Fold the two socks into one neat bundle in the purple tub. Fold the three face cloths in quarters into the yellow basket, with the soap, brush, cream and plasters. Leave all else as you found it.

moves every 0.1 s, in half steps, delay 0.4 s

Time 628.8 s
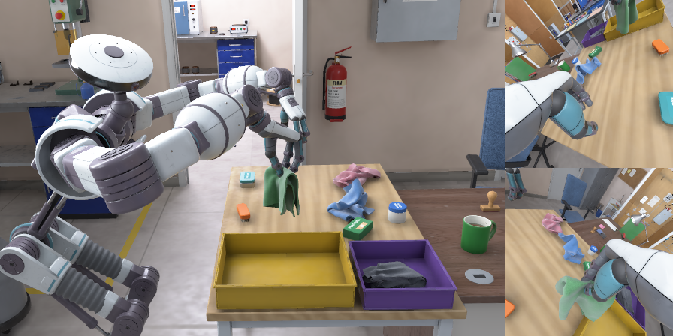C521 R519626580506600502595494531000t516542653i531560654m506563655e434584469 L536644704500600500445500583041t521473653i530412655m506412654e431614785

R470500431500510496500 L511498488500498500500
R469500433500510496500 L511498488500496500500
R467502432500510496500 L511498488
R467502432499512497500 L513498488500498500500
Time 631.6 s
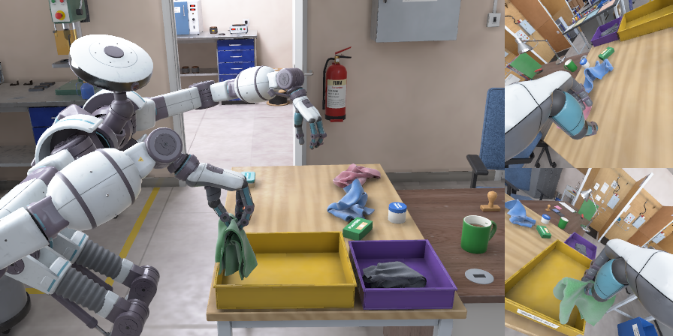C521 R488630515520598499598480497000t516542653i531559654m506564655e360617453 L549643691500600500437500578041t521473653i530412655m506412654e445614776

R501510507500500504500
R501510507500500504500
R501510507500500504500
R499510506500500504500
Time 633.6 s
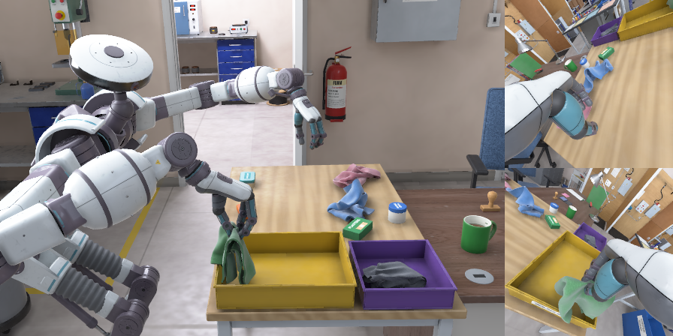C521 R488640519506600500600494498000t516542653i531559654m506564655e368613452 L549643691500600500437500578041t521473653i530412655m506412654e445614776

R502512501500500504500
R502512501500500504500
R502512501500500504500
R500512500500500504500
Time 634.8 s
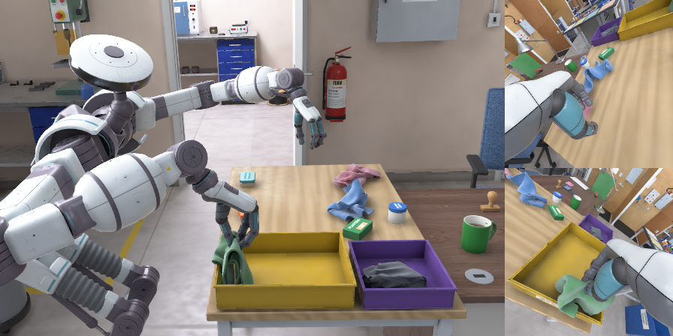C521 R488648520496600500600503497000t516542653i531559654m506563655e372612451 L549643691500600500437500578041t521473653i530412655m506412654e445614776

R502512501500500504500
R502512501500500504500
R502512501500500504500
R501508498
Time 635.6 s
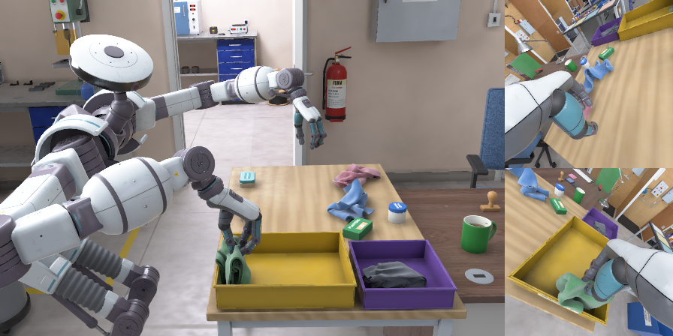C521 R488652520491600500600509497000t516542653i531559654m506563655e375611451 L549643691500600500437500578041t521473653i530412655m506412654e445614776

hold
R503500499
R507500499501500503500
R512500499
R513500500
R513500500
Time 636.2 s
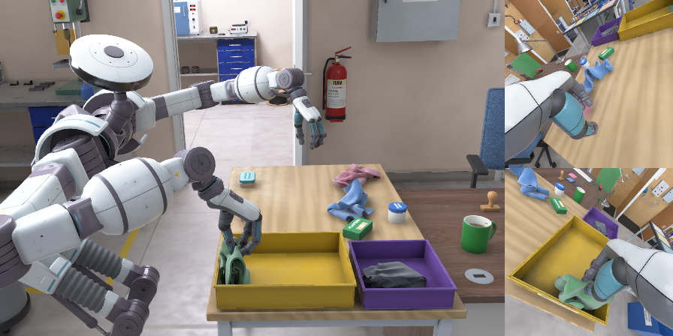C521 R489652520492600500600508497000t516542653i531559654m506563655e375611451 L549643691500600500437500578041t521473653i530412655m506412654e445614776

R512500499499500502500
R512500499
R512500499
R513502500501500503500
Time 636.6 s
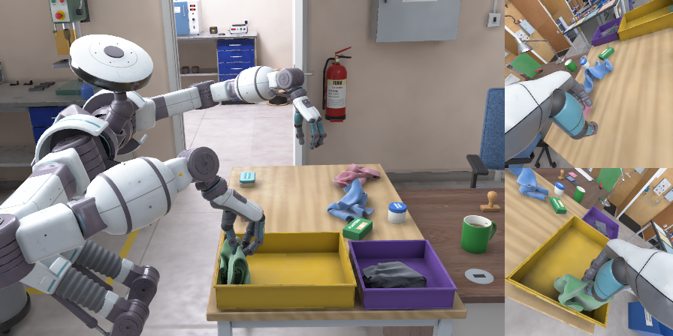C521 R491652520490600501600510497000t516542653i531559654m506563655e378610451 L549643691500600500437500578041t521473653i530412655m506412654e445614776

R513502500
R512502499
R512500499
R512500499499500502500
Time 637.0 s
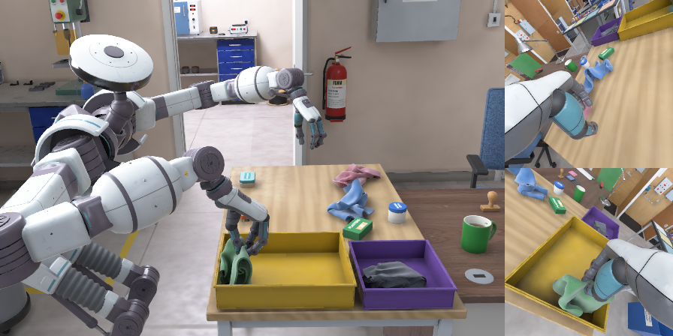C521 R493652520489599500599511497000t516542653i531559654m506563655e381609451 L549643691500600500437500578041t521473653i530412655m506412654e445614776

R513502500
R513502500
R512502499
R512500499501500503500
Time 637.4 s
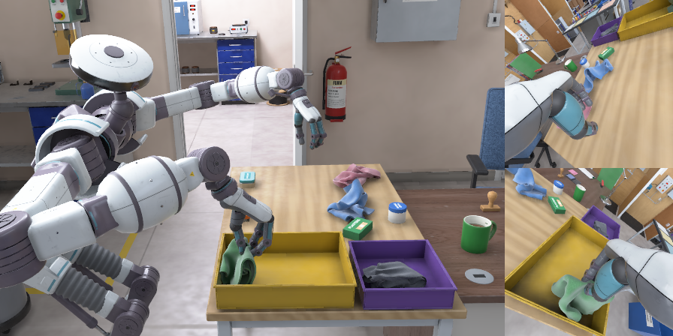C521 R496653520488599501599512498000t516542653i531559654m506563655e384609451 L549643691500600500437500578041t521473653i530412655m506412654e445614776

R512502499
R513504500
R511504501499500502500
R512504499
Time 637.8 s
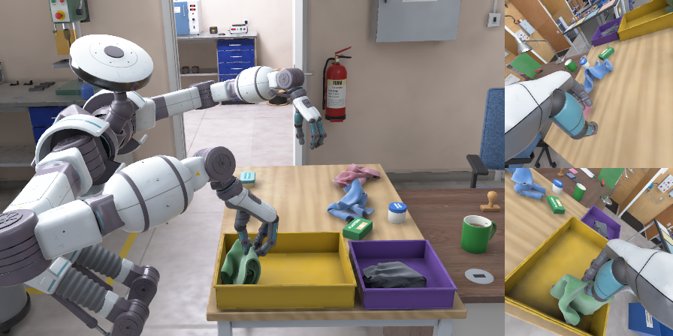C521 R498653520487599500599513498000t516542653i531559654m506563655e386608452 L549643691500600500437500578041t521473653i530412655m506412654e445614776

R512504499
R512506499
R512504499501500503500
R512504499
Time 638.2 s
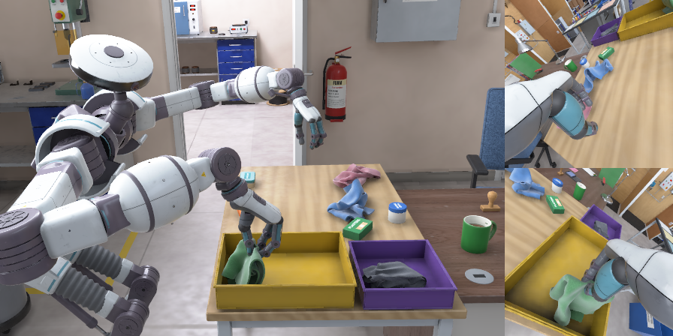C521 R500654520486599500599515498000t516542653i531559654m506563655e389608452 L549643691500600500437500578041t521473653i530412655m506412654e445614776

R511504501
R511506501499500502500
R512506499
R512506499
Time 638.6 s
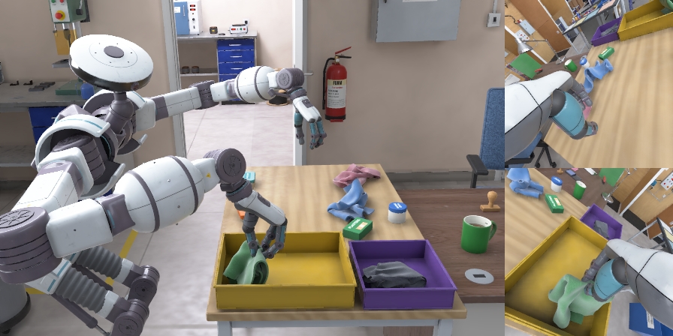C521 R503655520484599501599516498000t516542653i531559654m506563655e392607452 L549643691500600500437500578041t521473653i530412655m506412654e445614776

R512506499
R511506501499500502500e511490501 Le500502500
R509506500
hold
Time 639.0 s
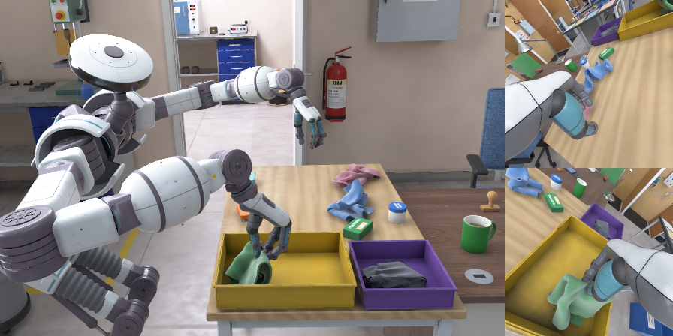C521 R505656520483599500599517498000t516542653i531559654m506563655e394607453 L549643691500600500437500578041t521473653i530412655m506412654e445614776

hold
hold
hold
R503498499
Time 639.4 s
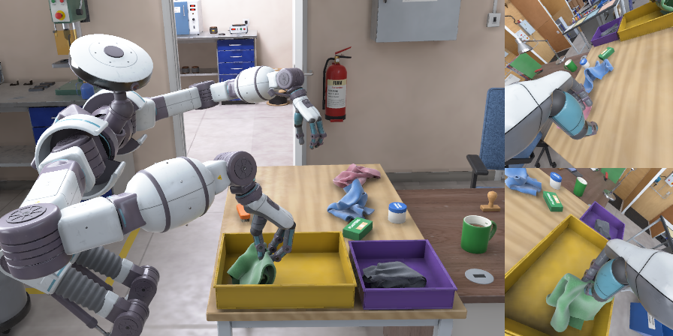C521 R507657520483598500598517498000t516542653i531559654m506563655e396606453 L549643691500600500437500578041t521473653i530412655m506412654e445614776

R507496499
R512496499
R512496499501500498500
R512496499
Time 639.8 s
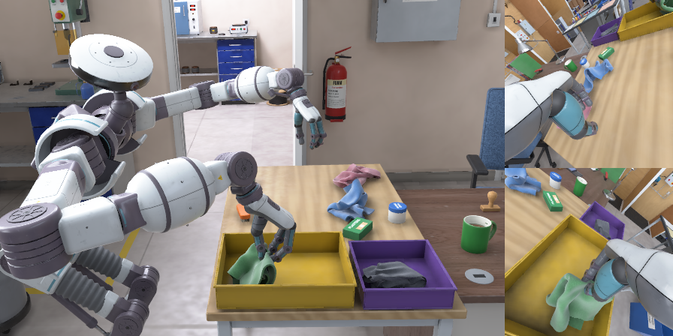C521 R507657519483598500598517498000t516542653i531559654m506563655e396606453 L549643691500600500437500578041t521473653i530412655m506412654e445614776

R512496499
R512498499
R512498499501500498500
R512498499
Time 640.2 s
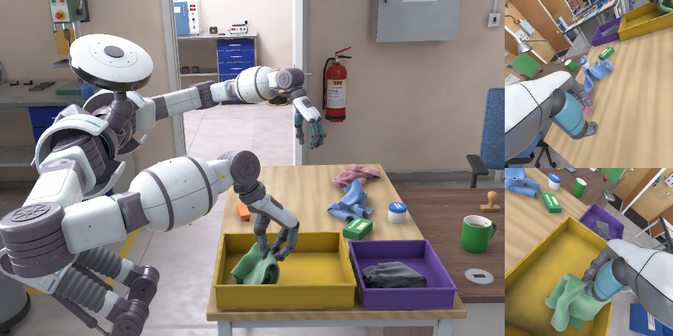C521 R510656519483599501599517498000t516542653i531559654m506563655e397605453 L549643691500600500437500578041t521473653i530412655m506412654e445614776

R512496499
R512498499499500497500
R512498499
R513500497
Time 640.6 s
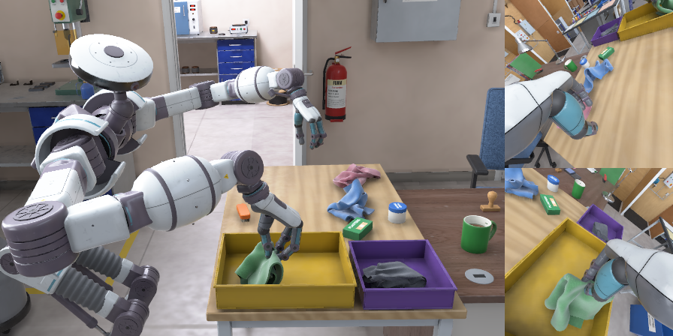C521 R512656519484599501599516498000t516542653i531559654m506563655e399605453 L549643691500600500437500578041t521473653i530412655m506412654e445614776

R513498497501502498500
R512500499
R512500499499500497500
R512500499
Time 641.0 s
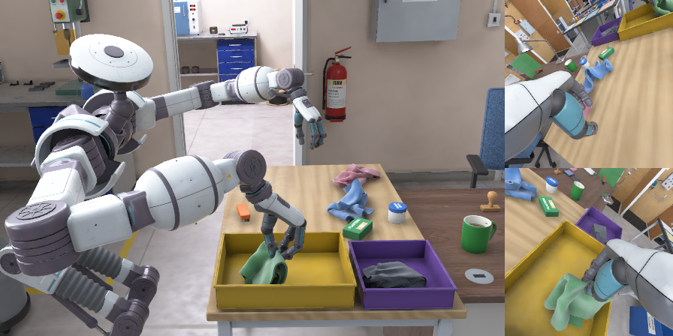C521 R514655519485599501599515498000t516542653i531559654m506563655e401605454 L549643691500600500437500578041t521473653i530412655m506412654e445614776

R512500499499500497500
R512500499
R512502499502500496500
R512502499
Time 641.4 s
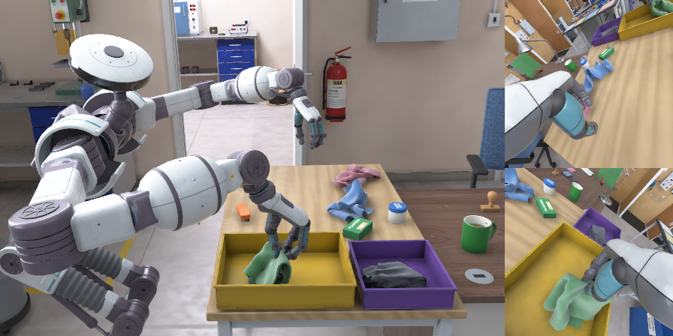C521 R517655519487599501599513498000t516542653i531559654m506563655e402605454 L549643691500600500437500578041t521473653i530412655m506412654e445614776

R510502498499500497500
R512500499499500497500
R512500499499500497500
R512502499499500497500
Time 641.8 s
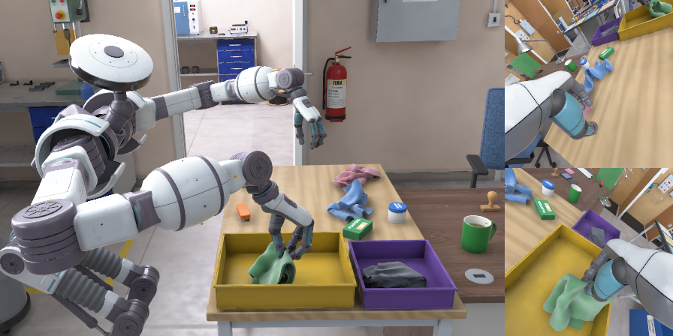C521 R520656518488599501599512498000t516542653i531559654m506563655e403605454 L549643691500600500437500578041t521473653i530412655m506412654e445614776

R512504499499500497500
R512504499
R512502499501500498500
R512502499502500496500
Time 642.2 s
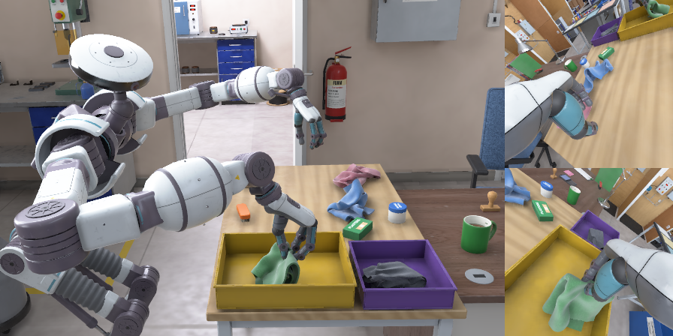C521 R522656518490599500599510498000t516542653i531559654m506563655e404605455 L549643691500600500437500578041t521473653i530412655m506412654e445614776

R510504498500500496500
R509504500
hold
hold
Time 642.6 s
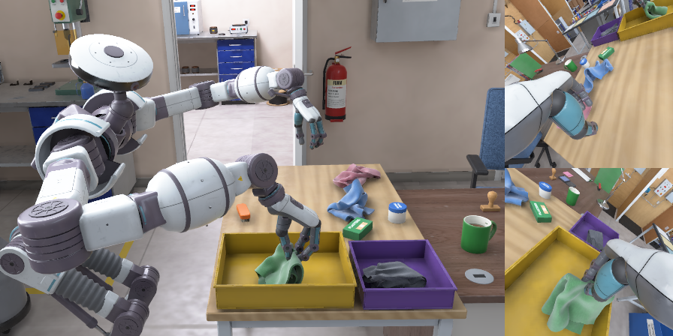C521 R524656518492600501600508498000t516542653i531559654m506563655e405605455 L549643691500600500437500578041t521473653i530412655m506412654e445614776

hold
hold
hold
hold
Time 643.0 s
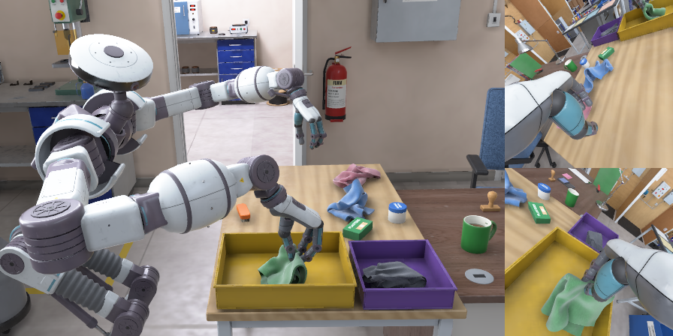C521 R526657518493600501600507498000t516542653i531559654m506563655e406605455 L549643691500600500437500578041t521473653i530412655m506412654e445614776

hold
R503502499
R505504498
R509506500501500503500
R509508500
R509508500499500502500
R510508498499502502500
R510508498e514492503
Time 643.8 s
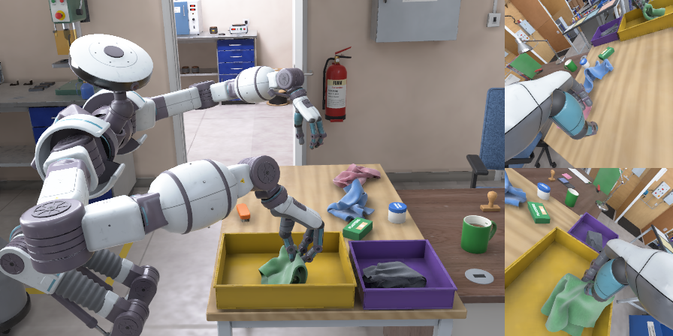C521 R526658518492600501600508498000t516542653i531559654m506563655e407605455 L549643691500600500437500578041t521473653i530412655m506412654e445614776

R509510500501500503500
R509508500
R509508500498500504500
R509508500
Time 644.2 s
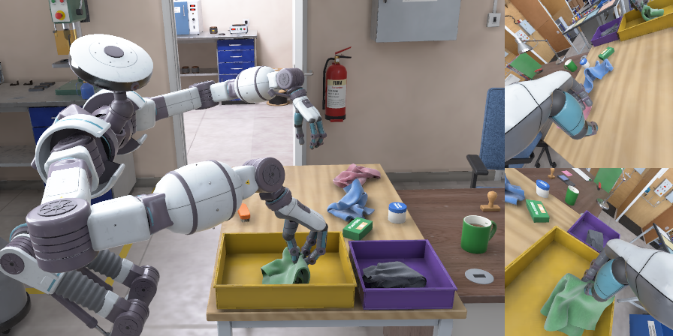C521 R528659518491600501600509497000t516542653i531559654m506563655e409604456 L549643691500600500437500578041t521473653i530412655m506412654e445614776

R509510500501500503500
R507510499501500503500
R507510499
R507510499499500502500
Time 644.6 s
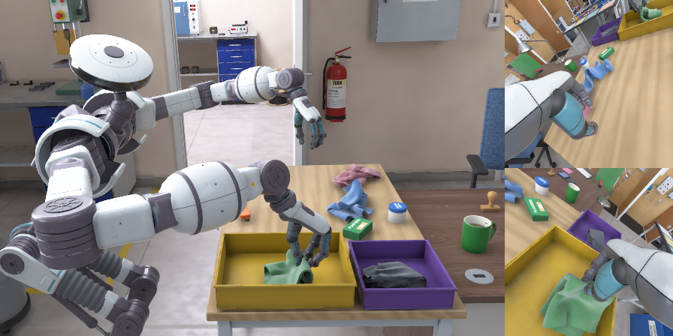C521 R530661518489599500599511497000t516542653i531559654m506563655e412604457 L549643691500600500437500578041t521473653i530412655m506412654e445614776

R507510499499500502500
R508510502500500504500
R506510501
R507510499
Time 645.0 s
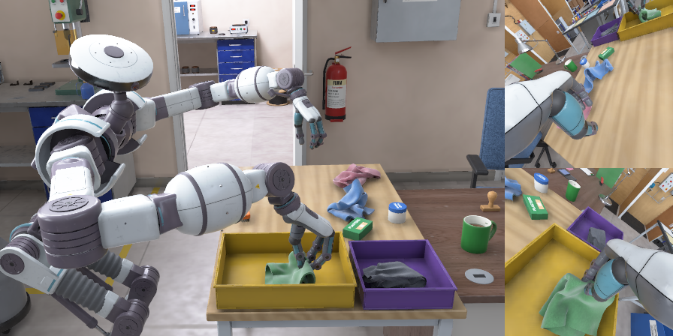C521 R532663518487599500599513497000t516542653i531559654m506563655e413604457 L549643691500600500437500578041t521473653i530412655m506412654e445614776

R507510499499500502500
R507510499
R506512501500500504500
R506512501
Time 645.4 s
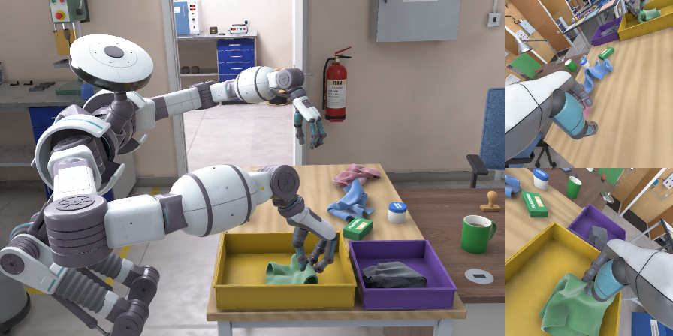C521 R533665518485599500599515497000t516542653i531559654m506563655e416604458 L549643691500600500437500578041t521473653i530412655m506412654e445614776

R506512501501500503500
R505510498501500503500
R505510498
R504510500499500502500
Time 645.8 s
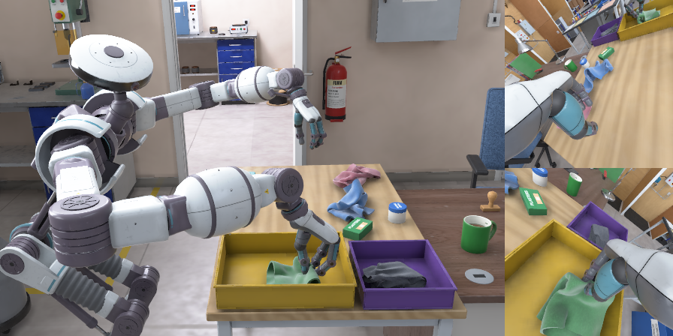C521 R534667518483599500598517498000t516542653i531559654m506563655e418604459 L549643691500600500437500578041t521473653i530412655m506412654e445614776

R504512500498500504500
R504510500
R504510500501500503500
hold
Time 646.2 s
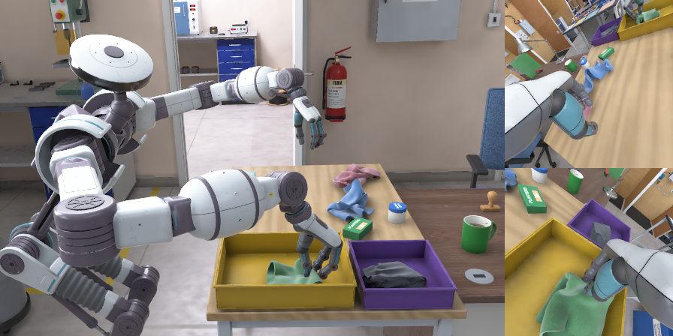C521 R535670518481598500598519498000t516542653i531559654m506563655e420604459 L549643691500600500437500578041t521473653i530412655m506412654e445614776

hold
hold
hold
R502502501
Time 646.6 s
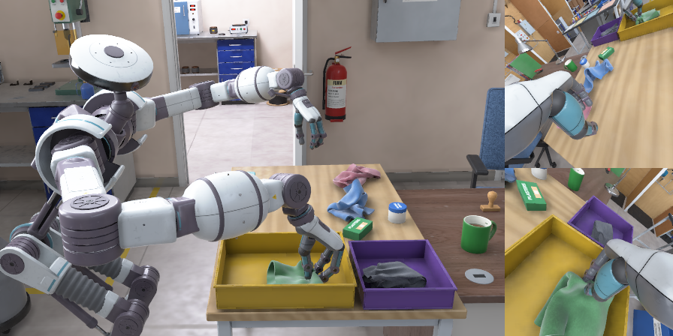C521 R536671518479598501598521498000t516542653i531559654m506563655e421605460 L549643691500600500437500578041t521473653i530412655m506412654e445614776

R504502500499500497500
R507500499500500496500
R507500499499500493500
R510500498500502491500
R509500500500502491500
R510500498499500493500
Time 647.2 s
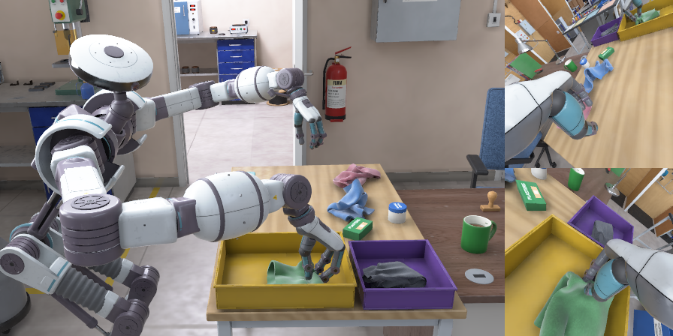C521 R537672518480598500598520498000t516542653i531559654m506563655e421605460 L549643691500600500437500578041t521473653i530412655m506412654e445614776

R509500500499500493500
R507500499e496494498
R504500500500500496500
hold
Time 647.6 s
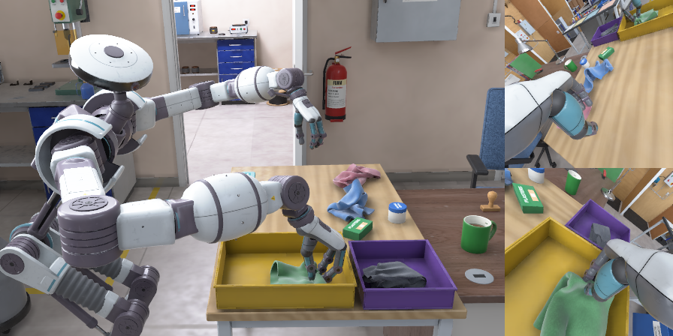C521 R539671518486599500599514497000t516542653i531559654m506563655e420605460 L549643691500600500437500578041t521473653i530412655m506412654e445614776

hold
hold
Rt508529490i498484493m501490495
Rt507518494i498495497m500499497
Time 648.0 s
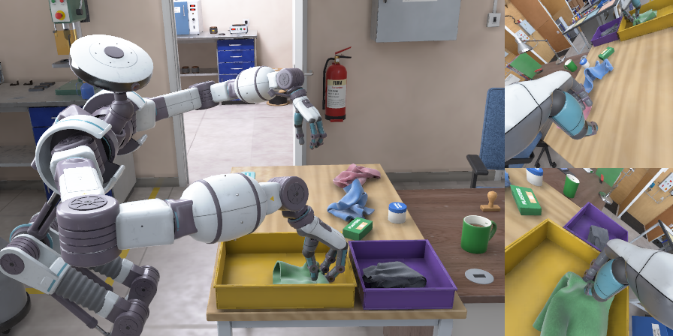C521 R540671517489599500599511497000t516542653i531559654m506563655e420605459 L549643691500600500437500578041t521473653i530412655m506412654e445615776

Rt506500499i500513502m500512500
Rt506488501i502524501m500517500
Rt507485501i501523501m500514499
Rt504484501i500520499m500511499
Rt501494500i500508499m500512499
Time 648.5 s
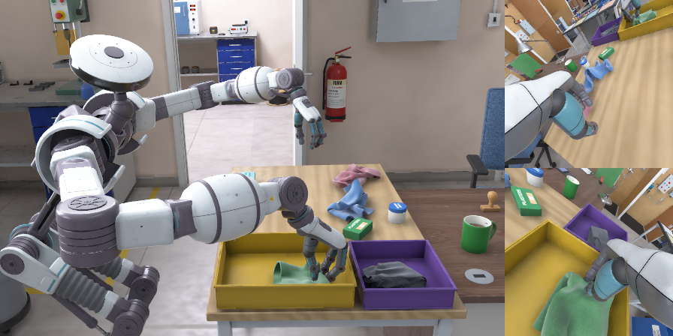C521 R540671517489599500599511497000t515543652i528561654m506565655e420605459 L549643691500600500437500578041t521473653i530412655m506412654e445615776

Rt500499500i500502499m500511500
Rt499502500i500498500m500508501
Rm499504501
Rt500505499i500500501m500501500
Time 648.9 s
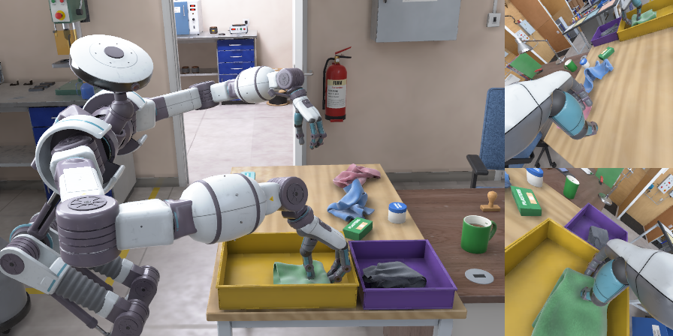C521 R540671517489599500599511497035t522528653i530587655m506582653e420605459 L549643691500600500437500578041t521473653i530412655m506412654e445615776

Rt500509499i500498500m500497500
Rt501512498i500495499m500496500
Rm500496499
Rt500505499m500497499
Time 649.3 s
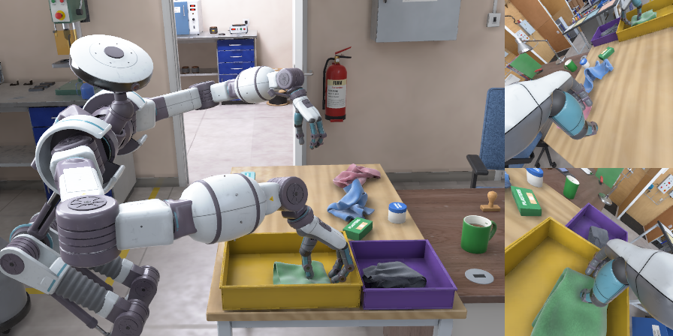C521 R540671517490599500599510497037t522531653i530587655m506591654e420605459 L549643691500600500437500578041t521473653i530412655m506412654e445615776

Rt499500500m500498500
Rt499497501i500501500
Rt499496502i500502501m500500501
hold
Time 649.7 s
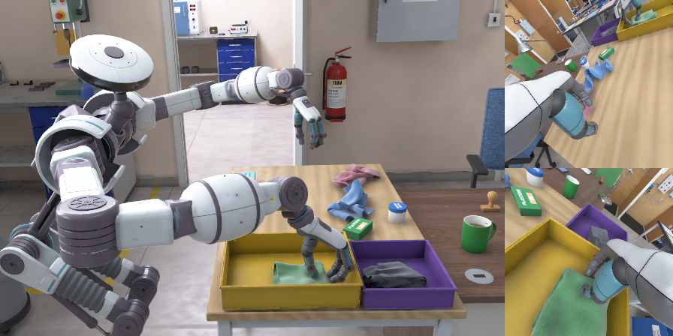C521 R540671517489599500599511497023t522541651i530582654m506586654e420605459 L549643691500600500437500578041t521473653i530412655m506412654e445615776

hold
Ri500499500m500499500
R500496500m500498500
R503492499
R503490499
R503490499
R502490501t500495500i500501500
R502490501t500492500i500503500m500502500
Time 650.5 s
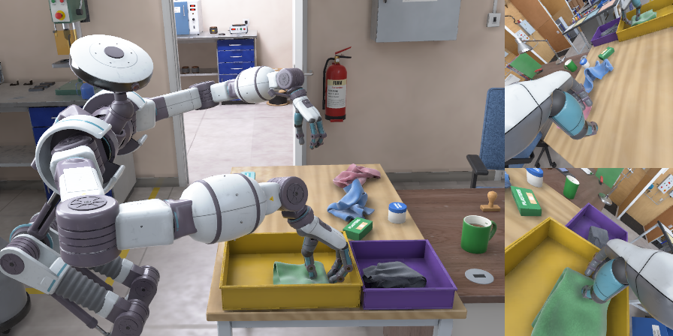C521 R540671517489599500599511497026t521537653i530583654m506584654e420605459 L549643691500600500437500578041t521473653i530412655m506412654e445615776

Rt500493500
hold
hold
hold
